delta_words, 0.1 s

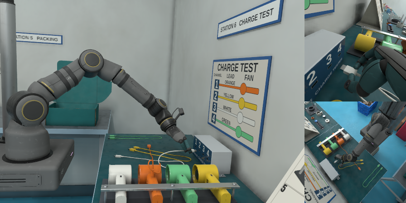R 158 303 847, 57 82 4, 11 -2 -99, 5, tips 16 26 91, 15 49 91, 6 38 53. Base. Camera 356, 1 14 99, 100 -5 0

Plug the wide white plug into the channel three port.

R right 13 down 11 away 2 tipaway 0 close 5t501511495i502490494m500500500
